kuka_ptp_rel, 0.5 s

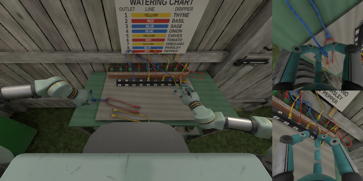R joints 44 72 -90 134 -18 -72 -144, 480 -299 163, 97 10 -22, 10 -99 0, 17, tips 0 -34 147, 8 3 147, -7 3 146. L joints 95 70 -120 125 -122 57 41, 404 291 96, 21 -26 -94, 98 -1 22, 7, tips 0 25 131, 5 1 132, -5 1 132. Torso joints 425. Base. Head 0 53. Camera 99 0 633, 60 0 -80, 0 -100 0

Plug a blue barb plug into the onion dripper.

R: PTP_REL {A1 0.08, A2 -0.09, A3 0.01, A4 -0.12, A5 0.10, A6 0.08, A7 -0.07}
R: GRIP(16.6)
L: PTP_REL {A1 7.81, A2 9.29, A3 6.90, A4 5.16, A5 9.38, A6 -1.48, A7 -37.53}
L: GRIP(21.8)
L: SET_thumb({thumb_x 0.0, thumb_y -6.8, thumb_z -5.1})
L: SET_index({index_x -5.9, index_y 3.0, index_z -9.6})
L: SET_middle({middle_x 6.2, middle_y 4.0, middle_z -9.6})
